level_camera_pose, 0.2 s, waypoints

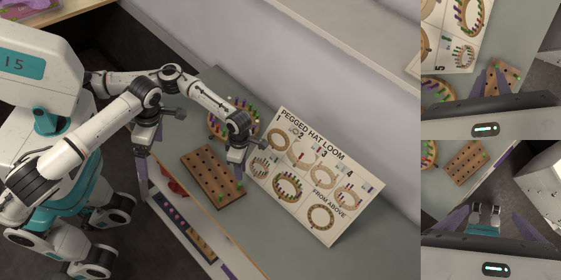R -105 862 599, 0 100 0, -19 0 -98, 128. L 188 1076 693, 16 99 -6, -35 0 -94, 27. Base. Camera 1178, 6 79 61, 100 -8 0
R474716400500600500481500402128 L547769423516599494465500406027 B500500500

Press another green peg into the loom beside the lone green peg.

L548771418516598494463500407027
